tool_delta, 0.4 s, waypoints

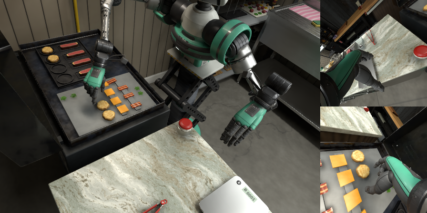R -174 790 780, 0 100 1, -28 0 -96, 47, tips 15 4 124, 15 90 125, 6 43 74, -10 40 66, -21 39 60. L 362 655 533, 0 100 0, 76 0 65, 96, tips 15 12 123, 21 -106 124, 4 -106 125, -13 -107 122, -28 -104 102. Base. Camera 848, 10 72 69, 99 -14 0

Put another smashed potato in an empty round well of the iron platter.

R529517504499500500501t500500500i500500499m500500500r500500500l500500500 L500500499500500500500 B500500500
